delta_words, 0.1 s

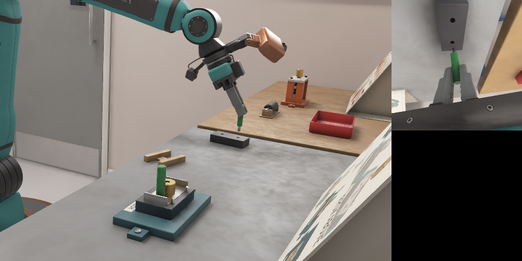R 129 217 1009, 50 86 -13, 25 0 97, 12. Camera 307, 2 26 96, 100 -8 0

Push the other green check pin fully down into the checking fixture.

R left 1 up 1 near 3 tipaway 0 close 12
